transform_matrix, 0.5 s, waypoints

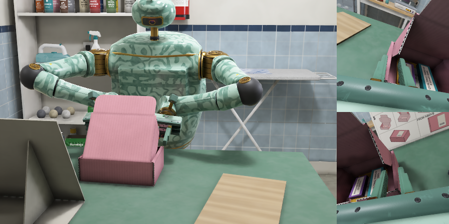R 523 -111 98, 94 6 -34, 2 -99 -12, 24. L 525 107 101, 95 2 -30, 6 -99 10, 24. Base. Camera 1764 374 500, -95 -18 -24, -19 98 0
right matrix: 0.341 0.023 0.940 0.523 -0.104 -0.993 0.063 -0.111 0.934 -0.119 -0.336 0.098; gripper: 0.024
left matrix: 0.297 0.059 0.953 0.525 0.118 -0.993 0.025 0.107 0.948 0.105 -0.301 0.101; gripper: 0.024
base: 0.000 0.000 0.000

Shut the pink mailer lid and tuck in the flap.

right matrix: 0.510 0.470 0.720 0.539 0.231 -0.881 0.412 -0.162 0.829 -0.044 -0.558 0.145; gripper: 0.032
left matrix: 0.441 -0.125 0.889 0.519 0.069 -0.983 -0.173 0.144 0.895 0.137 -0.425 0.107
